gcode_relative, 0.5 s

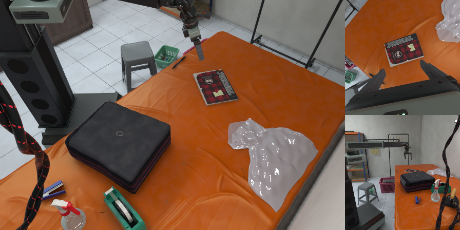R 817 -307 1048, 30 5 -95, 11 -99 -1, 110. Camera 651 -1316 1778, 3 64 -77, 100 -4 0

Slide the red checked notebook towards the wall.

G91 G1 X116.5 Y23.4 Z14.0 A0.8 B-7.9 C2.6 S110.0
